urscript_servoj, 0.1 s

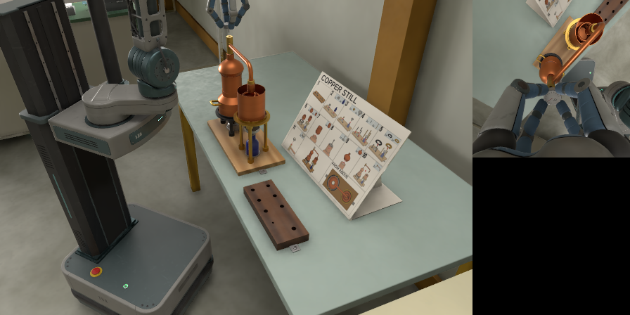R joints -25 -45 -5 94 0 92 -152, 307 352 1137, 0 -1 -100, -73 -68 1, 29, tips 0 -21 157, 23 0 157, 0 27 157, -23 0 158. Torso joints 579. Base. Camera 922 -741 1534, -39 70 -60, 89 46 -4
servoj([-0.4427, -0.7930, -0.0883, 1.6328, -0.0072, 1.6032, -2.6531])
rq_move(209)
set_thumb([0.000, -0.021, 0.157])
set_index([0.023, 0.000, 0.157])
set_middle([0.000, 0.027, 0.157])
set_ring([-0.023, 0.000, 0.158])
set_torso([0.579])
set_base([0.000, 0.000, 0.0000])

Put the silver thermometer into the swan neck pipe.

servoj([-0.3915, -0.8830, -0.0733, 1.6344, 0.0453, 1.5799, -2.6768])
rq_move(233)
set_thumb([0.000, -0.008, 0.152])
set_index([-0.002, 0.003, 0.144])
set_middle([-0.001, 0.001, 0.144])
set_ring([0.004, 0.003, 0.144])
set_torso([0.578])
set_base([0.000, 0.000, 0.0001])
